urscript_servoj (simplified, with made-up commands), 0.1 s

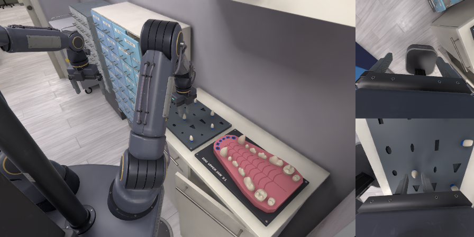R joints -16 33 -30 98 -5 50 -48, 476 -278 834, 0 -1 -100, 67 -74 0, 31. L joints -22 24 -5 93 -18 70 25, 456 134 955, 0 0 -100, 0 -100 0, 110. Torso joints 427. Base. Camera -257 -352 1454, 74 11 -66, 11 -99 -4
right: servoj([-0.2767, 0.5821, -0.5250, 1.7030, -0.0947, 0.8647, -0.8411])
right: rq_move(183)
left: servoj([-0.3854, 0.4223, -0.0826, 1.6254, -0.3194, 1.2204, 0.4365])
left: rq_move(0)
set_torso([0.427])
set_base([0.000, 0.000, 0.0000])

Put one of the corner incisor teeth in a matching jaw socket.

right: servoj([-0.2588, 0.6113, -0.5187, 1.7166, -0.0824, 0.8169, -0.8512])
set_base([0.000, 0.000, 0.0003])
